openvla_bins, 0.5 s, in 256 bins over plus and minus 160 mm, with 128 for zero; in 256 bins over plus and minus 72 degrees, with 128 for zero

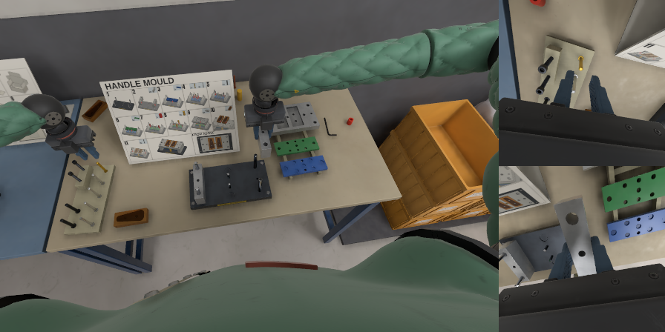R 43 -101 783, 0 49 87, 99 -13 7, 30. L -524 -35 807, 0 50 87, 99 -13 7, 26. Base. Head -9 60. Camera 1655, 0 -50 -87

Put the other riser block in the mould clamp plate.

119 183 115 128 128 127 0 127 132 136 128 128 128 60 128 128 128 128 128
